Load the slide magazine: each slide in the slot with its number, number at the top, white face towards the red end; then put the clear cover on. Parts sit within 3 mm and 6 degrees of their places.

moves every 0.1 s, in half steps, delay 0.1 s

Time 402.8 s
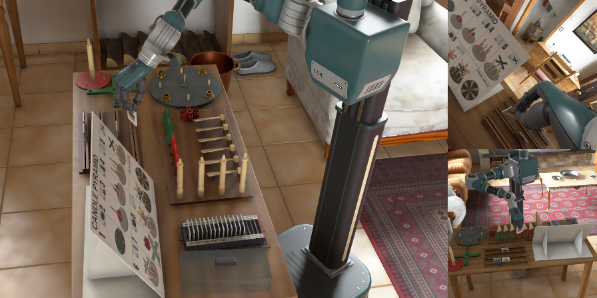C539 R448736583495600497420494440000t515538624i524551625m506552625r490541558l479540552e498676677

R576452436498430499500
R578458434498430499500
R575462435498430499500r499501499l500501499e479480472
R575466435498430499500e472476461
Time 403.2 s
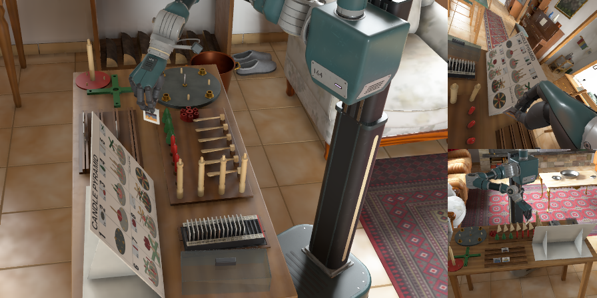C539 R464727570497600494459494409000t515538624i524551625m506552625r490542556l478541552e497674675

R576472436500430500500
R578478434500430500500
R578482434498430499500
R576486436500430497500
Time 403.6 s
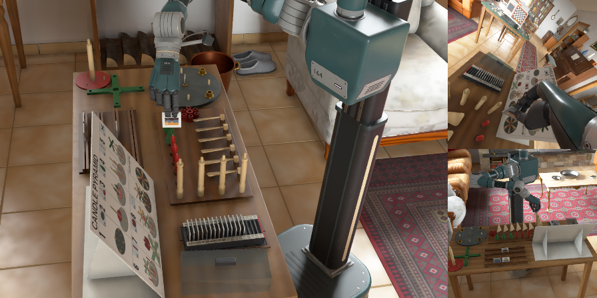C539 R479721557500600494508494401000t515538624i524551625m506552625r490542556l478542551e490670666

R576490436501430498500
R578496434500430500500e460494407
R578502434500430500500e463498400
R576506436500430500500e470500392
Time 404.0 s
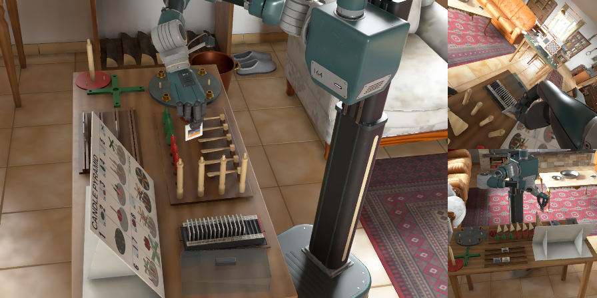C539 R495719544503600495555494417000t515538624i524551625m506552625r490542556l478542551e482667649

R578512437500430500500
R578520437500430500500
R578532437501430498500
R575546437501432498500e502530369
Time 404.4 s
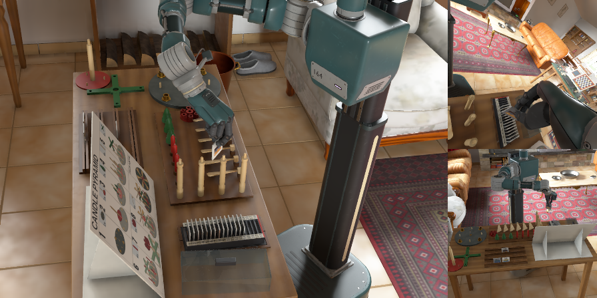C539 R510723531506600497589494455000t515538624i524551625m506552625r490542556l478542551e476669624

R574564439500434500500e514534367
R570580444500438500500e525546370
R558598455500448500500e531562391
R544606466499460502500e532566417
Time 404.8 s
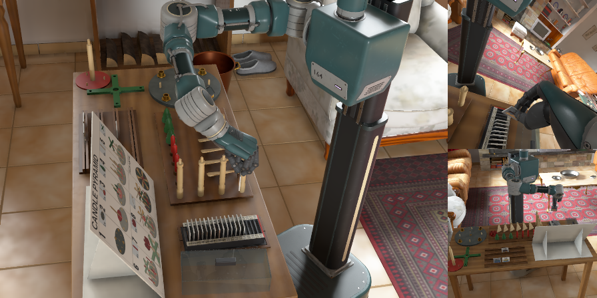C539 R525737519507600501600493499000t515538624i524551625m506552625r490542556l478542551e479677596

R528600482499476502500e525554448
R515582491499488502500
R507556495
R504536498500498500500
